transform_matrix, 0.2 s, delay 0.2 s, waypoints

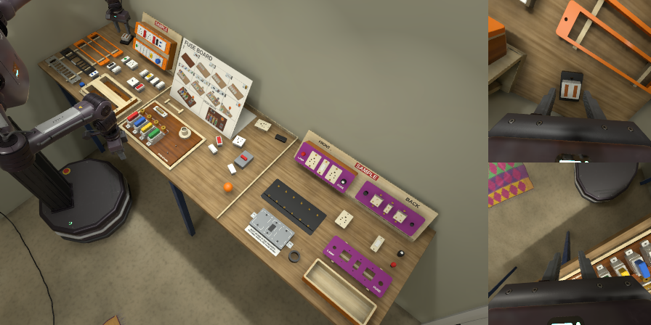R 416 -341 131, 0 0 -100, 0 100 0, 32. L 530 532 68, 0 0 -100, -81 58 0, 51. Base. Camera 633 -1223 1270, 18 50 -85, 95 -33 0
right matrix: -1.000 -0.002 0.000 0.416 -0.002 1.000 -0.001 -0.341 0.000 -0.001 -1.000 0.131; gripper: 0.032
left matrix: -0.582 -0.813 0.000 0.530 -0.813 0.582 -0.002 0.532 0.001 -0.001 -1.000 0.068; gripper: 0.051
base: 0.000 0.000 0.000

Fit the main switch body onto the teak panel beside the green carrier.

right matrix: -1.000 -0.008 0.002 0.416 -0.008 1.000 -0.004 -0.341 -0.002 -0.004 -1.000 0.131
left matrix: -0.589 -0.808 -0.003 0.531 -0.808 0.589 -0.006 0.540 0.006 -0.001 -1.000 0.060
base: 0.000 -0.001 0.000
